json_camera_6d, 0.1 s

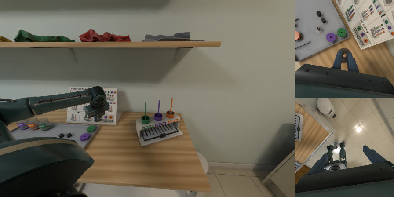R 422 16 92, 0 89 45, 83 25 -50, 110. L -303 112 597, -36 62 70, 68 -34 65, 17. Base. Head 34 27. Camera 552, 0 -89 -45
{"right": {"position": [0.422, 0.016, 0.092], "rotation": [0.562, -0.372, 0.739, 0.827, 0.253, -0.502], "gripper": 0.110}, "left": {"position": [-0.303, 0.112, 0.597], "rotation": [-0.638, -0.707, 0.304, 0.683, -0.338, 0.648], "gripper": 0.017}, "base": [0.000, 0.000, 0.000], "head": [0.597, 0.466]}

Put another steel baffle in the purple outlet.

{"right": {"position": [0.422, 0.016, 0.092], "rotation": [0.562, -0.371, 0.739, 0.827, 0.253, -0.502], "gripper": 0.110}, "left": {"position": [-0.255, 0.083, 0.603], "rotation": [-0.550, -0.745, 0.378, 0.778, -0.292, 0.556], "gripper": 0.008}, "base": [0.000, 0.000, 0.000], "head": [0.597, 0.466]}
